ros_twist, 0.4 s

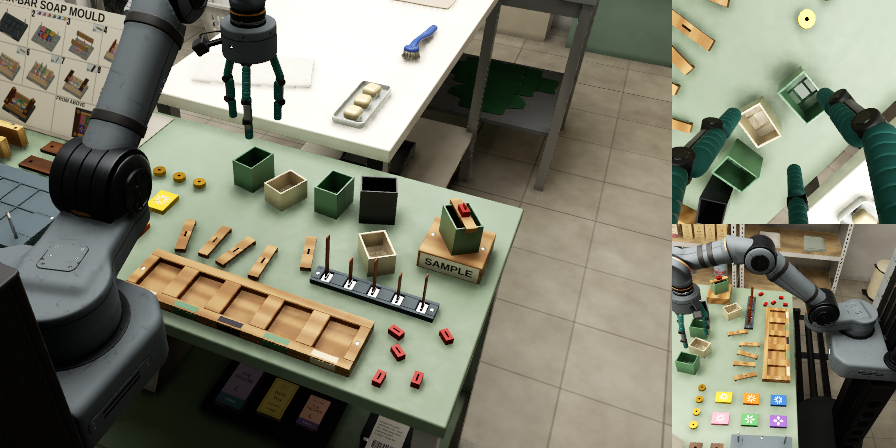R 658 81 170, -1 0 -100, 15 99 0, 87. Base. Camera -326 -527 847, 71 31 -63, 42 -91 3

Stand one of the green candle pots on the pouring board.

twist: {linear: {x: 0.036, y: -0.018, z: -0.168}, angular: {x: 0.00, y: -0.02, z: -0.08}}
gripper: {position: 0.029}
cmd_vel: {linear: {x: 0.000, y: 0.000}, angular: {z: 0.000}}
